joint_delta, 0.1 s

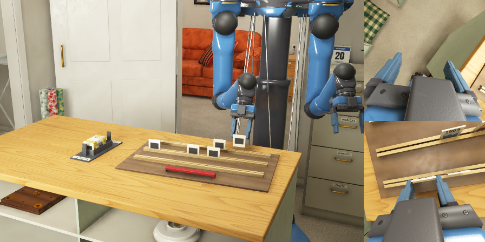R joints -33 -5 129 -14 -102 28, 421 -60 81, 44 0 -90, -2 -100 0, 49. L joints 21 -5 142 0 -109 0, 411 344 147, 45 17 -88, 36 -93 0, 94. Torso joints 698. Base. Camera 1998 205 629, -91 -29 -30, -31 95 1

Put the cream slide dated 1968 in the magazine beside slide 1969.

R542514543513450453495 L499500501499500501500 B500500500
